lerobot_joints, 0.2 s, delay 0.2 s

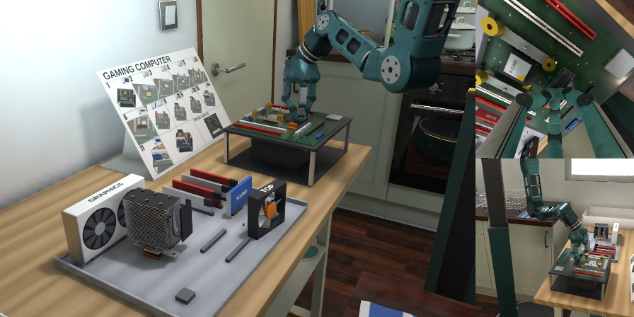R joints 68 2 105 25 -76 143, 260 -319 135, 1 0 -100, -87 49 -1, 0, tips 0 -5 152, 5 3 152, -5 3 152. Torso joints 824. Base. Camera 434 757 488, -1 -91 -41, -100 1 0
{"j1.pos": 67.7, "j2.pos": 2.3, "j3.pos": 105.5, "j4.pos": 24.7, "j5.pos": -75.6, "j6.pos": 142.5, "grip.pos": 0, "thumb_x.pos": 0.0, "thumb_y.pos": -5.4, "thumb_z.pos": 152.3, "index_x.pos": 5.4, "index_y.pos": 3.1, "index_z.pos": 151.8, "middle_x.pos": -5.4, "middle_y.pos": 3.1, "middle_z.pos": 152.3, "t1.pos": 823.8, "forward.pos": 0.0, "left.pos": 0.0, "turn_left.pos": 0.0}

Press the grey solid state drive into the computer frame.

{"j1.pos": 67.7, "j2.pos": 2.4, "j3.pos": 103.2, "j4.pos": 24.7, "j5.pos": -74.0, "j6.pos": 141.7, "grip.pos": 34, "thumb_x.pos": 0.0, "thumb_y.pos": 26.1, "thumb_z.pos": 128.4, "index_x.pos": -30.8, "index_y.pos": -18.4, "index_z.pos": 114.3, "middle_x.pos": 32.0, "middle_y.pos": -18.5, "middle_z.pos": 113.7, "t1.pos": 823.3, "forward.pos": 0.1, "left.pos": 0.0, "turn_left.pos": 0.0}
